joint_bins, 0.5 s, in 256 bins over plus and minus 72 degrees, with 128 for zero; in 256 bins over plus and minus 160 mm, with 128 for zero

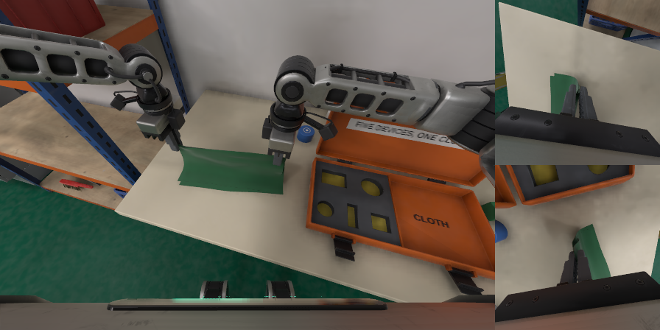R joints 77 30 -84 105 79 -92 0, 404 -79 93, -1 0 -100, -97 26 1, 4. L joints 105 40 -121 99 -81 68 -51, 455 196 92, -1 0 -100, 97 -26 -1, 8. Torso joints 421. Base. Head 0 54. Camera 113 0 465, 59 0 -81, 0 -100 0

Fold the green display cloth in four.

120 121 125 92 121 141 100 15 106 105 132 82 132 123 108 13 128 128 128 128 128 128
